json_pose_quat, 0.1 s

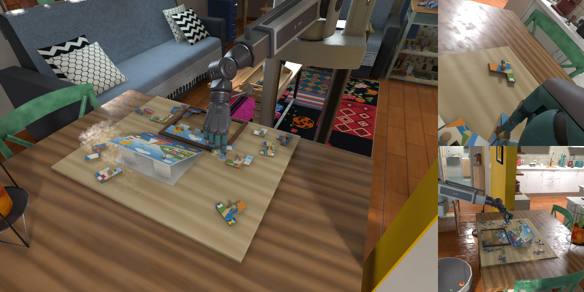R 653 -145 86, 0 0 -100, 96 27 0, 0, tips 15 40 122, 19 62 122, 6 37 87, -9 31 78, -19 32 70. Base. Camera 1240 93 596, -72 -31 -63, -39 92 0
{"arm": {"position": [0.653, -0.145, 0.086], "rotation": [0.001, 0.604, 0.797, 0.002], "gripper": 0.000, "thumb": [0.015, 0.040, 0.122], "index": [0.019, 0.062, 0.122], "middle": [0.006, 0.037, 0.087], "ring": [-0.009, 0.031, 0.078], "little": [-0.019, 0.032, 0.070]}, "base": [0.000, 0.000, 0.000]}

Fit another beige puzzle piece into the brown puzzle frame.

{"arm": {"position": [0.640, -0.153, 0.085], "rotation": [0.002, 0.712, 0.702, 0.001], "thumb": [0.015, 0.046, 0.120], "index": [0.019, 0.059, 0.121], "middle": [0.006, 0.036, 0.087], "ring": [-0.008, 0.031, 0.078], "little": [-0.018, 0.032, 0.071]}}
